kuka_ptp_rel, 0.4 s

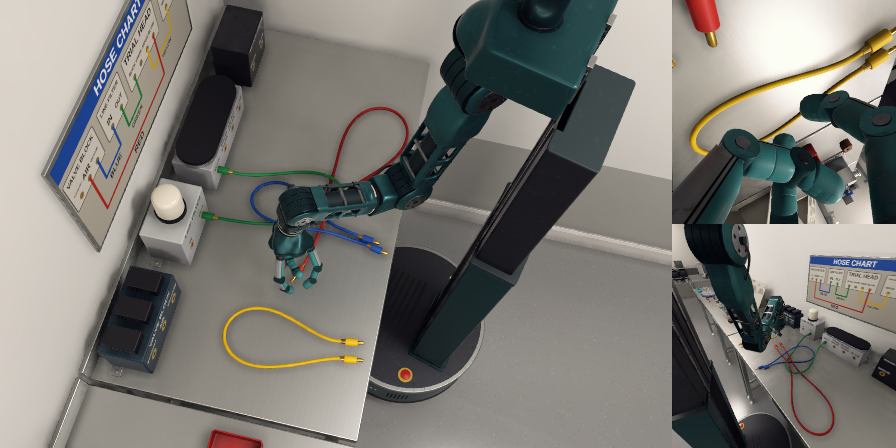R joints -51 8 108 -7 -108 -92, 254 325 89, -36 43 -83, -69 47 55, 32, tips 0 29 106, 19 11 152, -19 11 153. Torso joints 838. Base. Camera 5 755 1440, 16 -40 -90, -88 -47 5

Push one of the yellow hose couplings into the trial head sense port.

PTP_REL {A1 -8.65, A2 4.54, A3 -6.84, A4 1.23, A5 1.93, A6 -18.07}
GRIP(32.5)
